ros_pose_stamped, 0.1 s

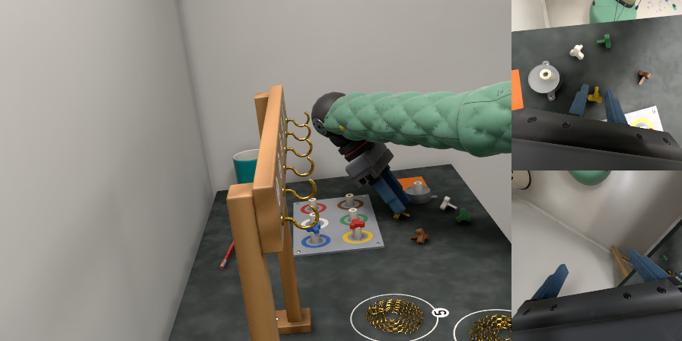R 637 -74 267, 0 0 -100, 0 100 0, 110. L 928 263 31, -51 -20 -84, -36 93 0, 30. Camera 273 1122 499, 74 -59 -32, -66 -74 -15
right_pose: {position: {x: 0.6368, y: -0.0744, z: 0.2665}, orientation: {x: 0.000, y: -1.000, z: 0.000, w: 0.001}}
right_gripper: {position: 0.1100}
left_pose: {position: {x: 0.9276, y: 0.2632, z: 0.0308}, orientation: {x: 0.177, y: -0.942, z: 0.054, w: 0.279}}
left_gripper: {position: 0.0299}

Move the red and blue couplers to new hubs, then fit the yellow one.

right_pose: {position: {x: 0.6368, y: -0.0745, z: 0.2665}, orientation: {x: 0.000, y: -1.000, z: 0.000, w: 0.001}}
left_pose: {position: {x: 0.9281, y: 0.2629, z: 0.0307}, orientation: {x: 0.177, y: -0.942, z: 0.054, w: 0.279}}
left_gripper: {position: 0.0000}
